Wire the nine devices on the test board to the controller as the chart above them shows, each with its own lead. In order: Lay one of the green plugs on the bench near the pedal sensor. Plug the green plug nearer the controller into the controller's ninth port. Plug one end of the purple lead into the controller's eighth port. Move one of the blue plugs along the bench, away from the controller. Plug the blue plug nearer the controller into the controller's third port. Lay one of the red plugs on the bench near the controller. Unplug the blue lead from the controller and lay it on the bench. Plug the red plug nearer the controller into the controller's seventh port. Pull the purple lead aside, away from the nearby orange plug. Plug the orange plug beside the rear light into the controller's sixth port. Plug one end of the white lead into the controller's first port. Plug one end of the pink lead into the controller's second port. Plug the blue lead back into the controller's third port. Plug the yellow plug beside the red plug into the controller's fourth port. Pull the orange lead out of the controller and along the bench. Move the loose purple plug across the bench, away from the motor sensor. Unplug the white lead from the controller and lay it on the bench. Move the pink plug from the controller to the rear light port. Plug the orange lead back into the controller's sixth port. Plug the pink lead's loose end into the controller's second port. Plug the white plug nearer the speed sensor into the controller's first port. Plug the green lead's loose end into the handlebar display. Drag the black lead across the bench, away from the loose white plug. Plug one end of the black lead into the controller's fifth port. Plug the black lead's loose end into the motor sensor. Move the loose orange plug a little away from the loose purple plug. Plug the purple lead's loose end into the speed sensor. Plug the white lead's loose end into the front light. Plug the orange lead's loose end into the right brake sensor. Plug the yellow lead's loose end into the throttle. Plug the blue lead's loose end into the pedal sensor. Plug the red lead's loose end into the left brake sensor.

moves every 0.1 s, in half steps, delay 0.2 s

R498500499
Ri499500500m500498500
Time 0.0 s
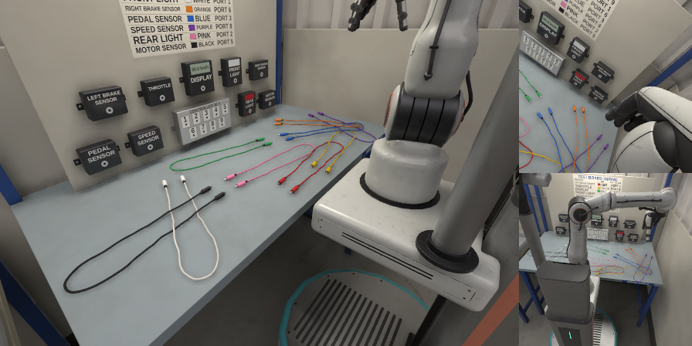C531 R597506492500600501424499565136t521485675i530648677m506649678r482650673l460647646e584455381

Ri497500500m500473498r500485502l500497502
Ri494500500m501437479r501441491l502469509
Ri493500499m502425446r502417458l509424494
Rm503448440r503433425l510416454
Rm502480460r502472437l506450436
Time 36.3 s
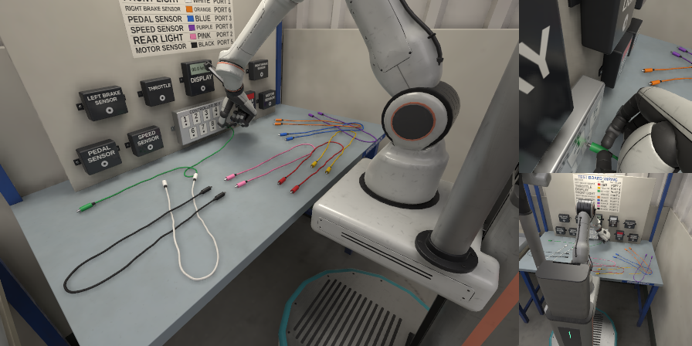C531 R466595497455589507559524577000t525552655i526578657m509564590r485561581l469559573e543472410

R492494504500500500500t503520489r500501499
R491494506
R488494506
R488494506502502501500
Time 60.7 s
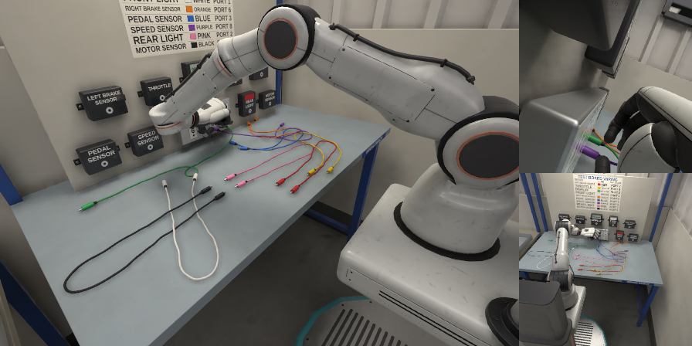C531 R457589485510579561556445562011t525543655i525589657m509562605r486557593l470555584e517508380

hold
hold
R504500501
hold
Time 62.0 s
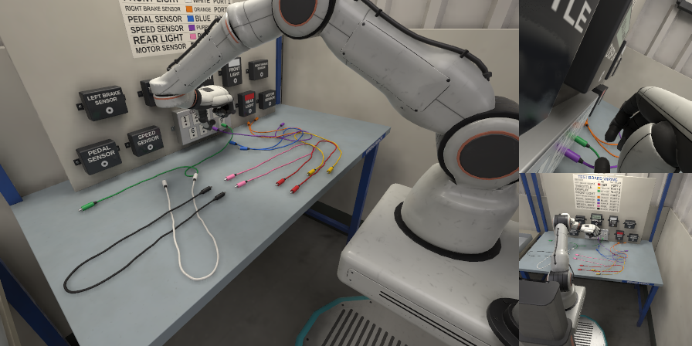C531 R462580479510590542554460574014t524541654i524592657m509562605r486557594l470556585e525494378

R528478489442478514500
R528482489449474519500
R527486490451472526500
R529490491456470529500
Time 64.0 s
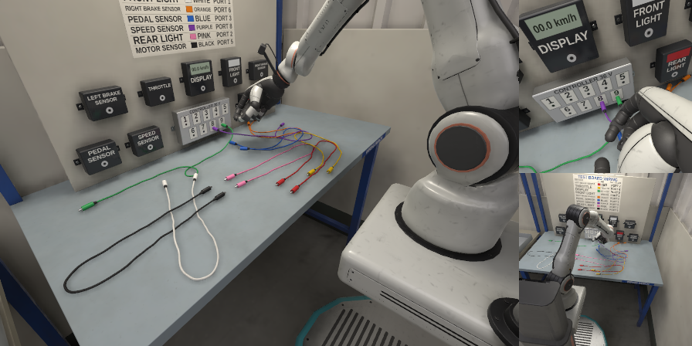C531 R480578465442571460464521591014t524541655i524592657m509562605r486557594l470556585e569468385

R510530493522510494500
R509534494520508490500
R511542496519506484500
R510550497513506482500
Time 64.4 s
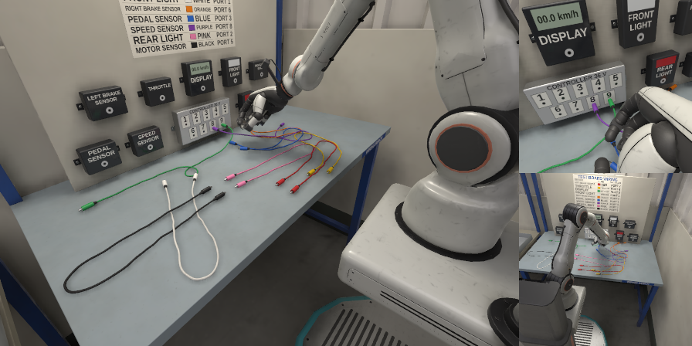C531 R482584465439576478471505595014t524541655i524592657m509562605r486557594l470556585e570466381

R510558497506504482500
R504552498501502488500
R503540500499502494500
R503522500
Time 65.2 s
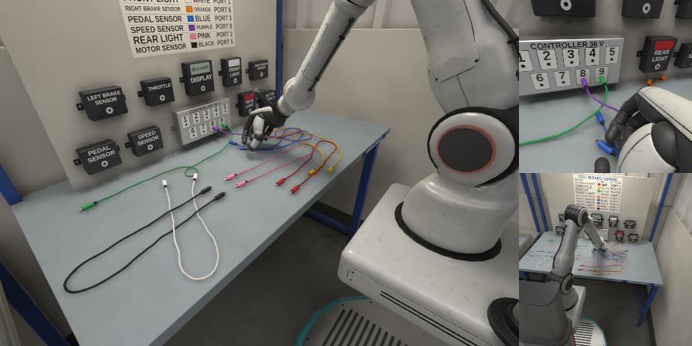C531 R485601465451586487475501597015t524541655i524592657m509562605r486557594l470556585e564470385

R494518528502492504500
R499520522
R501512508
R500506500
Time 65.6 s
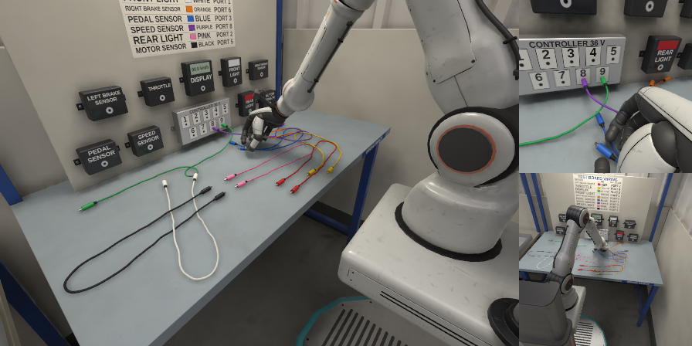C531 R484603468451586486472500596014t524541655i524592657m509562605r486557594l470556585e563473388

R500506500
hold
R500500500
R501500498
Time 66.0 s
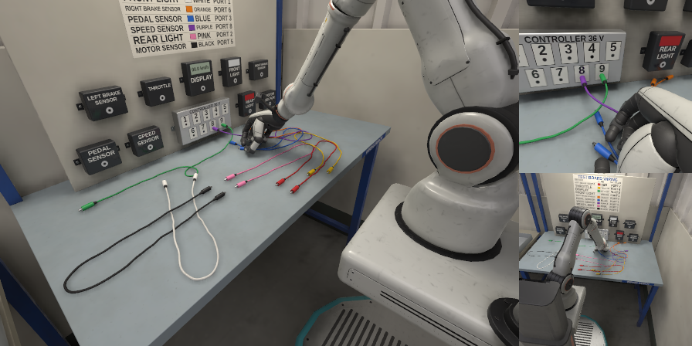C531 R484606470450586486472500596014t524541655i524592657m509562605r486557594l470556585e562474391

hold
hold
Rt500506500i501495500
hold
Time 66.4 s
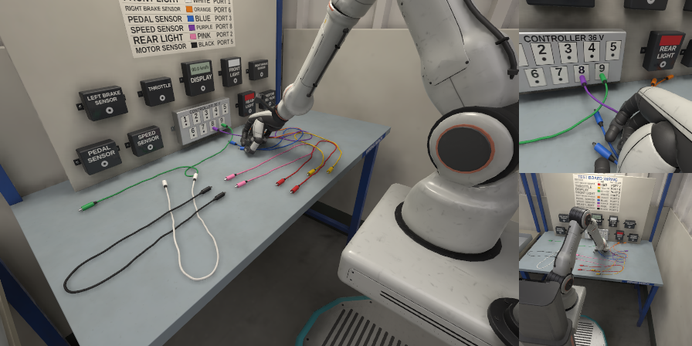C531 R484606470450586486472499596014t524541655i524592656m509562605r486557594l470556585e562474391

Rt500505500i500495500
Ri500495500
Rt500501500
Rt500502500i501495500
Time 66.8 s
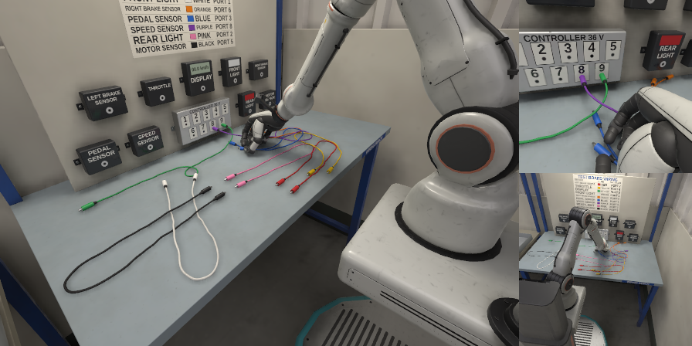C531 R484606470450586486472500596006t525547655i525587656m509562605r486557594l470556585e562475391

Rt500503500i501495500
Rt500504500
Rt500499500i500495500
Rt500499500i499500500
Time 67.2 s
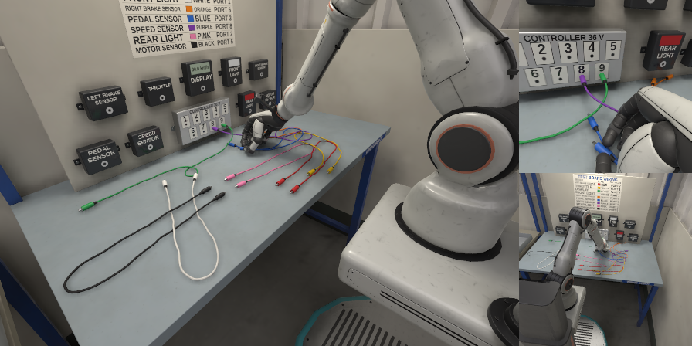C531 R484606470450586486472500596002t525549655i526582657m509562605r486557594l470556585e562475391

Rt500507497i501493497m500500498r500500498l501500498
Rt502516493i503487492m500500495r500500496l501500496
Rt502521490i504482489r500500496
Rt502516492i503486492m500500495r500500496l501501496
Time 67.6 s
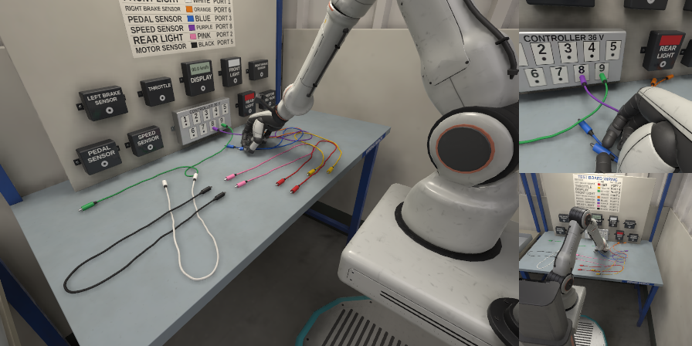C531 R484606470450586486472500596000t525550654i526579656m509562604r486557594l470556584e562475391

Rt502512495i502489495m500500496r500500496l501501496
Rt501509496i501491496m500500496r500500496
Rt501510496m500500496r499501496l500501497
Rm500500496r499501496l500501497
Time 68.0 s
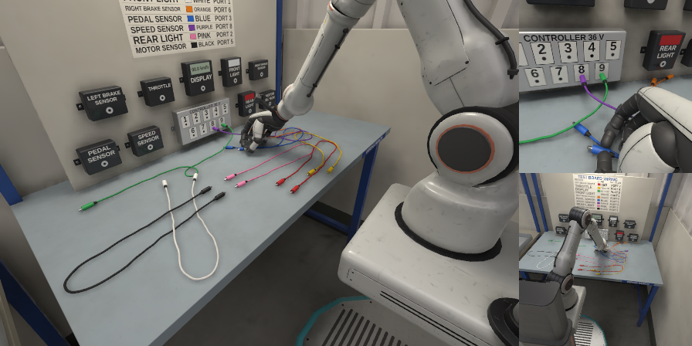C531 R484606470450586486472500596000t525551655i528578656m509562598r486557588l470557579e562475391

Rt502511495i502490494m500500496r500501496l500501497
Rt502513494i502488493m500501496r500501497l500501497
R501502498t501510495i501490495m500501497r500501497l500501497
R501504498t501507497i501494497m500501497r499502498
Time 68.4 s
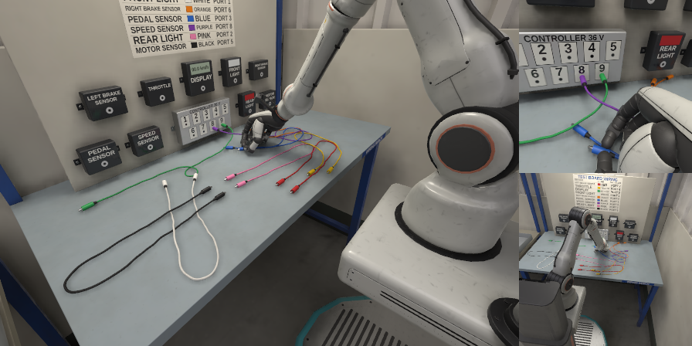C531 R484606470450586486472500596000t524551655i527578657m509562593r486557583l470558575e562474391

R501506498m500502498l500501499
R501508498m500501499r499502499
R501508498r500502499
hold
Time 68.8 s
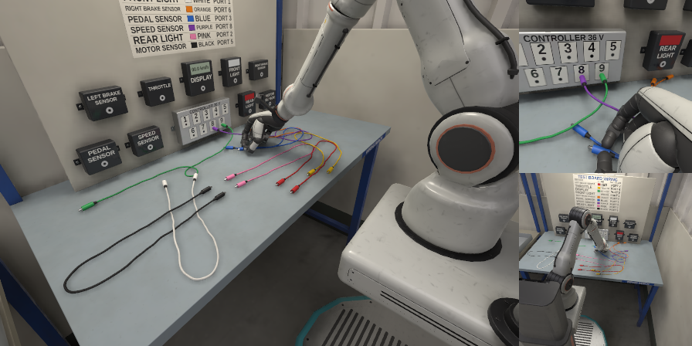C531 R484606470450586486472499596000t524551655i526578657m509564588r486559580l469559572e562475391

hold
R502506497t501510496i501492496m500500502r500500501l501499501
Rt502516493i502486493m500499503r500500502l501499502
Rt502521490i503481489m500500502r499500501
Ri504481489m500500499l501500500
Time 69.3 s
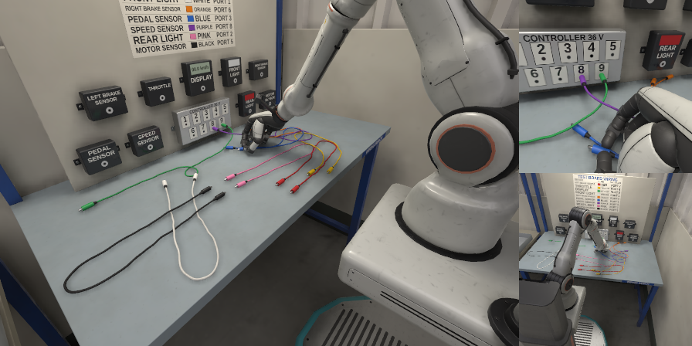C531 R484606470450585486472499596000t525551655i526578656m509564589r486561580l469559572e562475391

Rt503521489r500501499l500500499
hold
hold
R502496497
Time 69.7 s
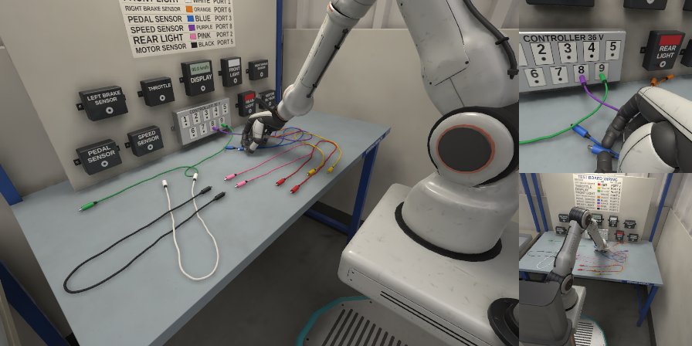C531 R484606470450585486472499596000t524551655i526578657m509564589r486561580l469559573e562475391

R502486497
R504470498
R505460496t502517492i503484491m500501499r499500498l500501499
R508458493t502513494i503488493m500501498r499501497
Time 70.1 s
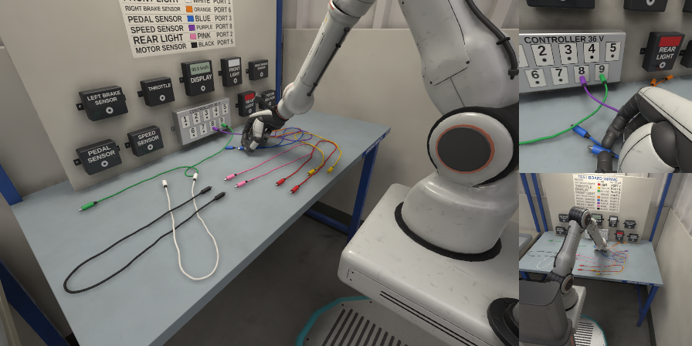C531 R484605470450586486472500596000t524552655i526578657m509564589r486561580l469559573e562474390

R509462492r500501498
R506476495t502514493i503486492m499500500
Ri501487493m500500501
Rt501511495i500489494
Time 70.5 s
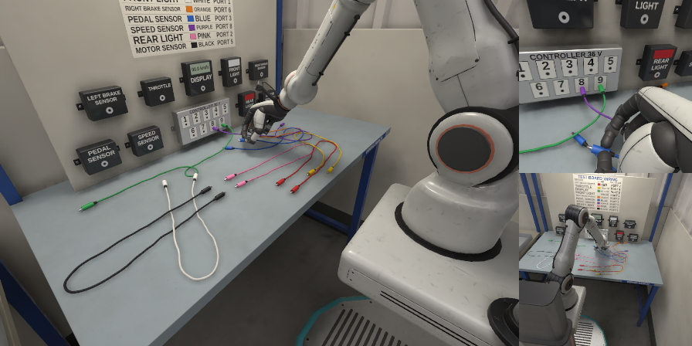C531 R486596468450586486472499596000t524552655i528578657m509565587r486562578l468560571e566470385

Rt502510495i501490494r499500500
hold
Rr500500501
R500496497
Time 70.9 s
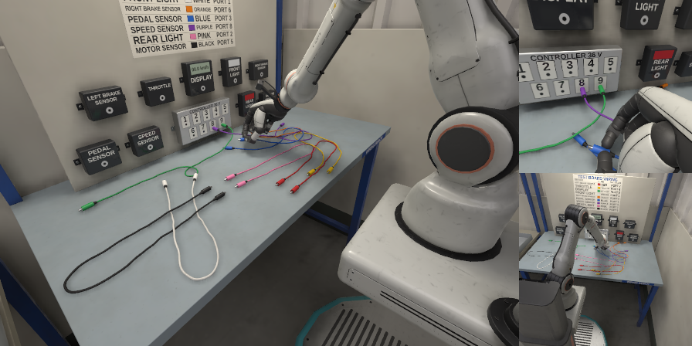C531 R486596468450586486472500596000t524552655i526578658m509565588r485562578l468560571e566469385

hold
hold
hold
R502476497504500501500
R506450495506500502500
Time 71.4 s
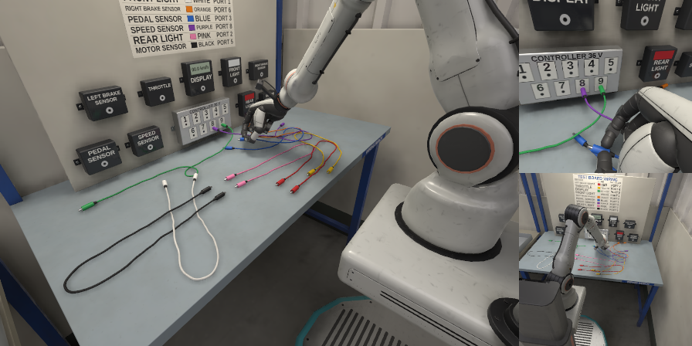C531 R485596468450586486472500596000t524552655i527578657m509565588r486562579l468560572e566469384

R518420499509504504500t502511495i501489494l501500501
R532404507511510506500
R556410522506522505500
R577432537500530503500t503513494i503487493
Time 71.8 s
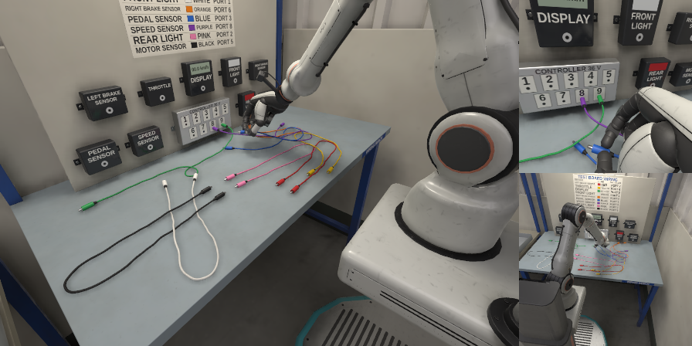C531 R487586468449585490473495596000t524552655i526578657m509565588r486562579l468560572e570465378

R590456547497534500500t503515492i503485491
R598470553496538499500t503517491i503484490
R598480553496540499500t503519490i504482488
R601486555496540499500t503521489i504480487
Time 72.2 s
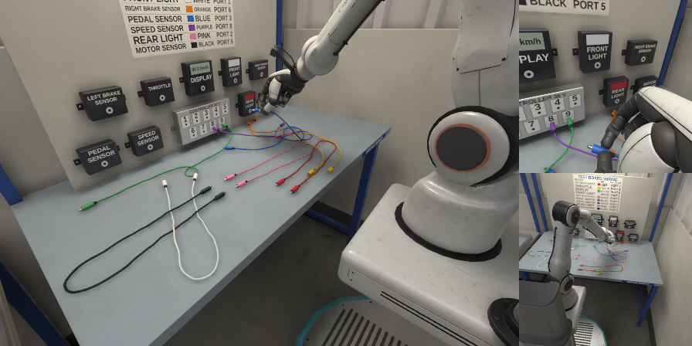C531 R502570476446584503494492599000t524552655i526578658m509565588r486562579l469560572e578459367

R603492556496540499500
R603494556497540500500
R600496557498538499500
R602496558498540499500
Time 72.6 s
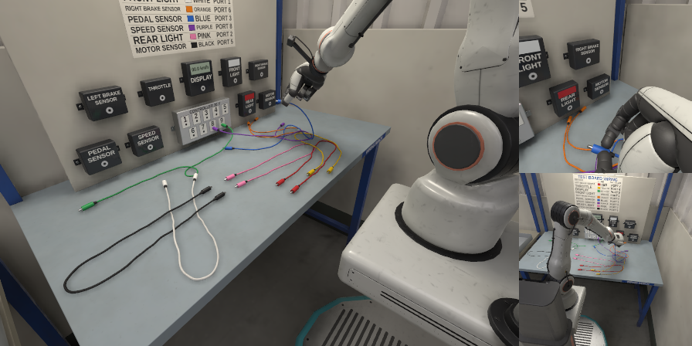C531 R524567489447584516523496597000t524552655i527578657m509565588r486562579l469560572e582458365

R602500558498540499500
R602502558498540499500
R602504558500538500500
R600506557501538498500
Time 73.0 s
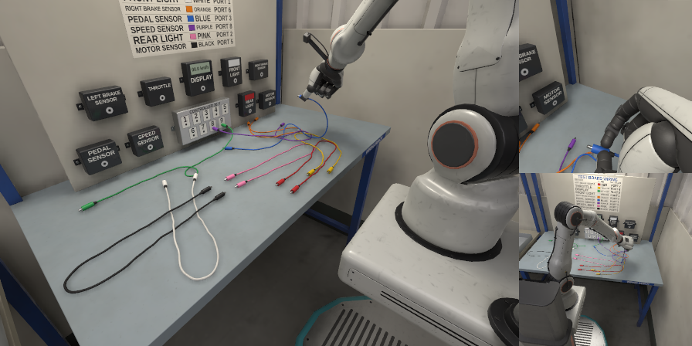C531 R549567503454583530552499585000t524552655i527578658m509565588r486562579l469560572e583460371

R602508558501538498500
R599512558503538500500
R597520557504538498500
R597526557504538498500
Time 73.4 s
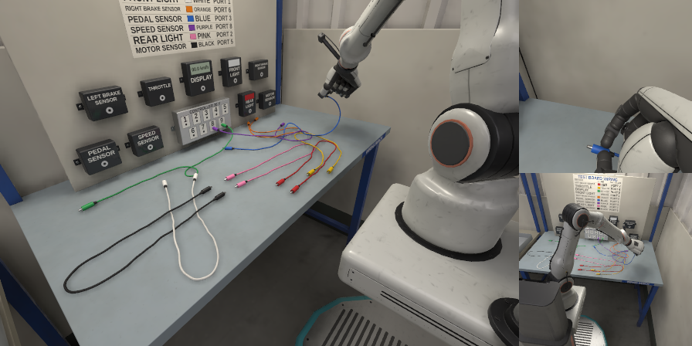C531 R568569515461583540571500570000t524552655i527578658m509565588r486562579l469560572e584462377

R591536555504536498500
R586548551502534497500
R573568546500528497500
R557584537497522498500
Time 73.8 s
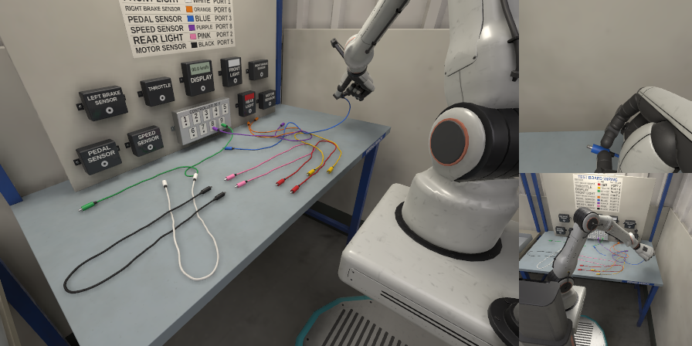C531 R590575527473582550587499549000t524552655i527578658m509565588r486562579l469560572e586468389

R538594526495514496500
R523588517495506496500
R512568507495504496500
R506548502496502499500
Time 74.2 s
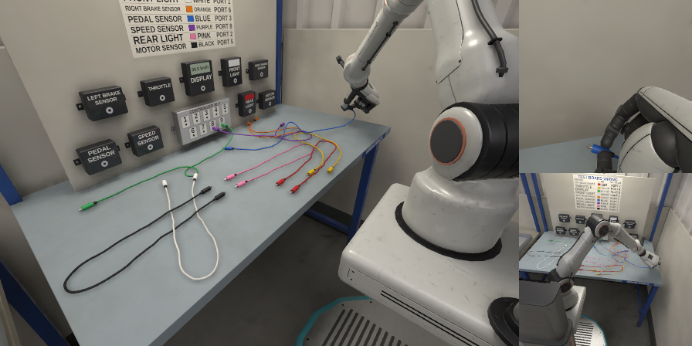C531 R603592536481584551593500535000t524552655i527578658m509565588r486562579l469560572e587480404

R502528501
R501520498t503517491i502483489r500500499l501500499
R500510497t502512494i501487493m500500499r499500498l500500499
R500506497t502510495i500490494
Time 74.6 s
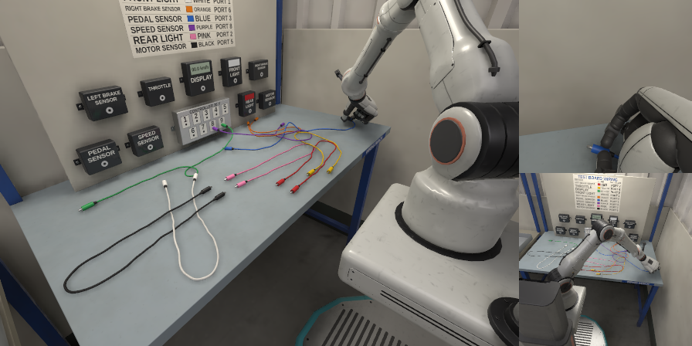C531 R605604537482586548594501534000t524552655i527578658m509565588r486562579l469560572e588487411

hold
Rm500500501r500500501l501500501
hold
hold
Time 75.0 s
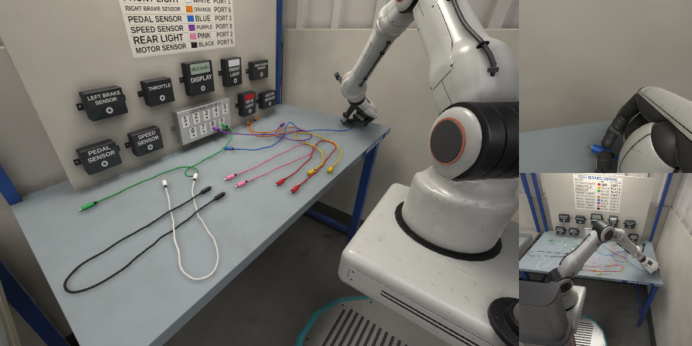C531 R605606537482586548594500534000t524552655i526578658m509565588r485562578l468560571e588488411

hold
Rt501505498i501495497
Rt500500501i500499500l500500499
Rt500499500i500501500l500500499
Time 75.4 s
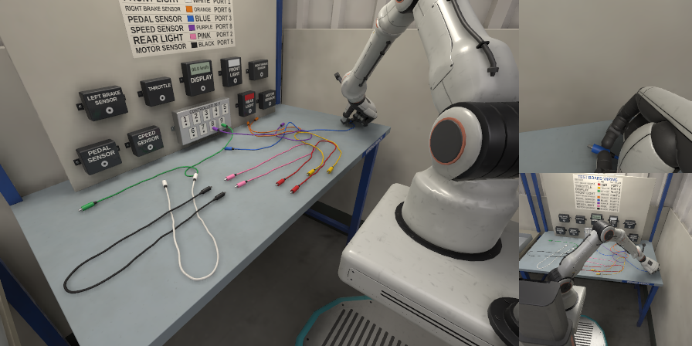C531 R605606537482586548594500534000t524552655i526578658m509565588r485562579l468560572e588488411

Rt500498500i500502500l501500500
Rt500497500i500503500l500500501
Rt500497500i500503500
Rt500492499i499509499m500498506r500497504l501497503
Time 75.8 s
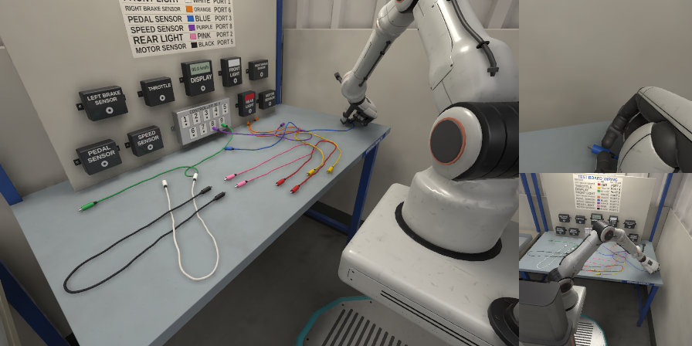C531 R605606537482586548594500534000t525551655i526580658m509565589r485562579l468560571e588488411

Rt500490500i499509499m500497510r500498504l502496505
Rt500494500m500497511r500497509l501498505
Rt500499500m499500509r500499506l501499504
Rt500502500m499501506l500501505
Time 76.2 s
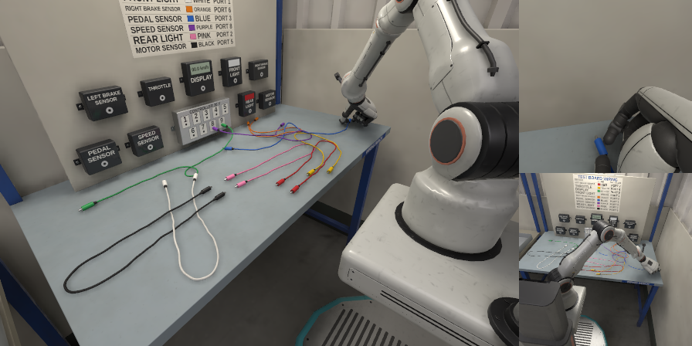C531 R605606537482586548594500534011t525543655i525588657m509562595r486559583l469557575e588488411

Rr500500503l501501504
R500486497t500501500m500500502r500500503l501501504
R498464496r500500503l501500502
R479444485500496500500r500500502l500499502
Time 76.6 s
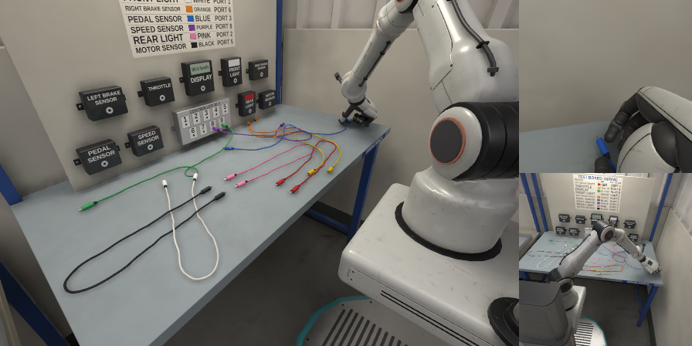C531 R605606537482586548594500534013t525542655i525591657m509562604r486558589l469557581e588488411

R449434468500486500500r500499502
R423442453500478500500t500501499i500498499l501499501
R407458444500474500500t500503498i500496498m500500498r500500499l501500499
R401478442500472500500t500501499i500498499m500500501r500500501l501500500
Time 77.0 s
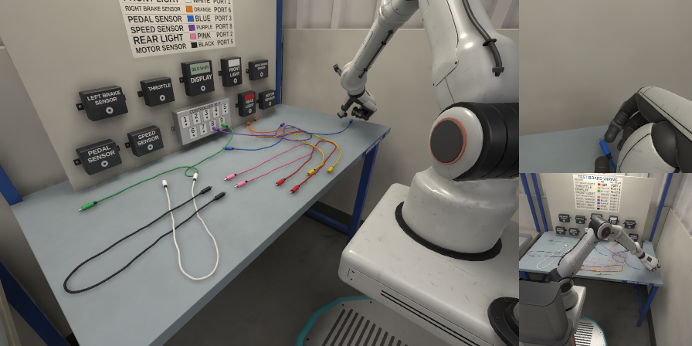C531 R599596534480586548592500538012t525543655i525591657m509562605r486558593l469556584e586481405

R398486439499472502500t500502499i500497499m500500499r500500499l500500499
R396490438499474502500t500499501i500501501m500501502r500500501l500500501
R396492438499474502500
R396494438499474502500
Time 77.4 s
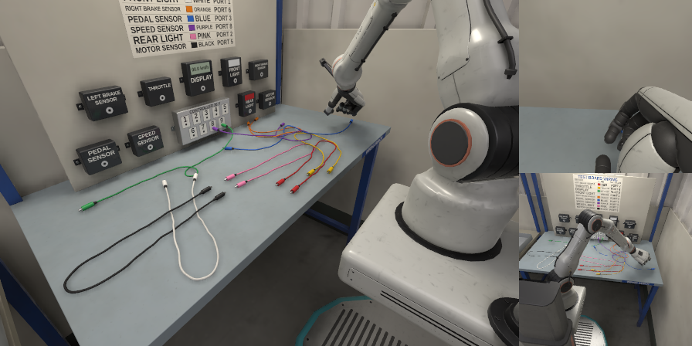C531 R575589520471586543582499557008t525545653i525588656m509561604r486557593l470556584e581470391

R399494438499476502500
R399496438499476502500
R398498439499476502500
R395498440499476502500
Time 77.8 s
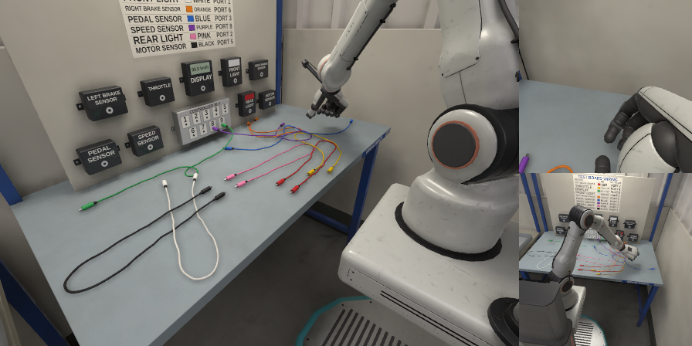C531 R552588507464586537571499571011t525544654i525590657m509562605r486558594l469556585e576466383

R397498441499476502500
R400500441498476503500
R398500439498476503500
R398500442499476502500
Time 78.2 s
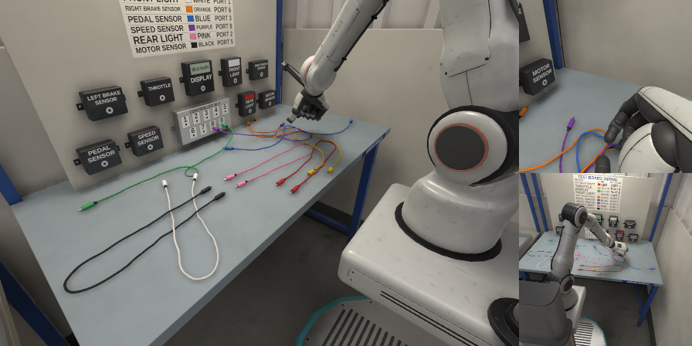C531 R532588496460586531559498581011t525544654i525590657m509562605r486558594l469556585e573464378

R397502441499474502500
R398504442499474502500
R399504445499476502500
R394508444499474502500
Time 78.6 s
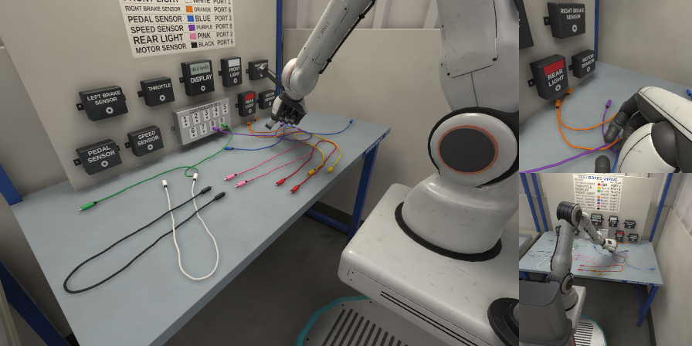C531 R509588482454586523544499590011t525544654i525590657m509562606r486558594l469556585e568464374

R396512445500474503500
R403522453500476503500
R418536466499482502500
R440544483498488503500
